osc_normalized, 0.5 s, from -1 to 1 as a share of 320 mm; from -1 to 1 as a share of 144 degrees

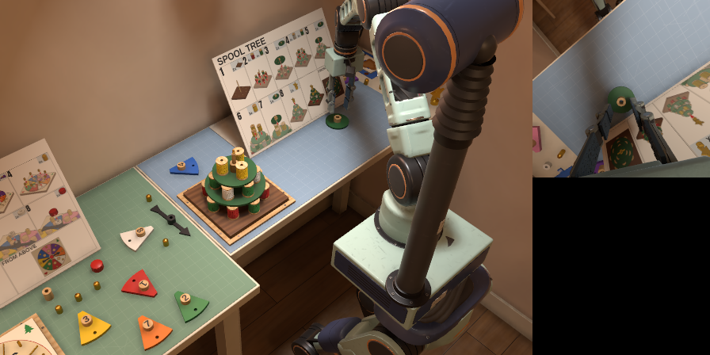R 507 -285 72, -1 1 -100, 35 94 1, 40. Base. Camera -401 780 1125, 54 -46 -70, -65 -76 0

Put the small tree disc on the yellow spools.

[0.003, 0.002, -0.038, 0.000, 0.000, 0.000, 0.42, 0.000, 0.000, 0.000]
